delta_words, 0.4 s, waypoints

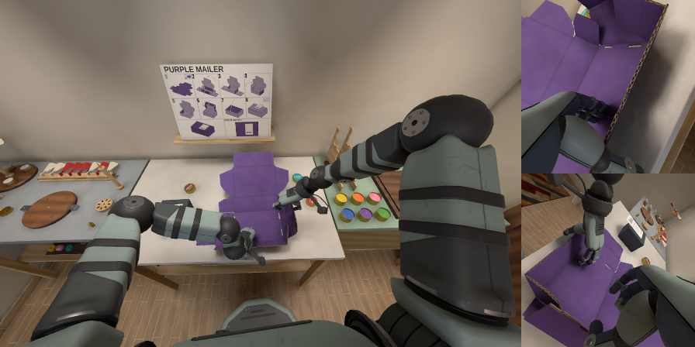R 99 579 331, 7 100 0, -100 7 5, 27, tips 13 11 91, 13 65 91, 5 37 62, -8 34 56. L -44 706 245, -4 99 -11, -26 -12 -96, 80, tips 13 7 104, 18 -85 105, 3 -86 106, -10 -86 102. Base. Camera 726, 0 75 66, 100 0 0

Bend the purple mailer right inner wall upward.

R right 1 down 1 away 2 tipaway 0 close 2t500501500i500500500m500500500r500500500 L down 11 near 4 tipnear 3 cw 1 close 1t500500500i500500500m502494500r500500500 B500500501
